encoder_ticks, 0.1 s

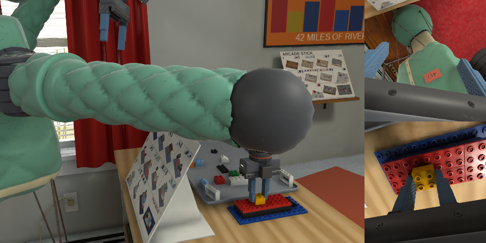R joints 94 71 -113 116 -98 71 -24, 650 -423 855, 0 0 -100, 94 -34 0, 30. L joints 142 23 -99 128 149 -65 42, 365 -90 1310, -21 -15 -97, -72 -65 26, 110. Torso joints 676. Base. Camera -42 -1020 1336, 55 79 -27, 82 -58 -2
3120,2860,758,3371,933,2859,1775,30,3666,2306,924,3500,3743,1307,2520,110,676,0,0,2048

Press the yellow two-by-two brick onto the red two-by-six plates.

3115,2859,757,3369,929,2854,1775,1,3666,2306,924,3499,3743,1307,2520,110,676,0,0,2048
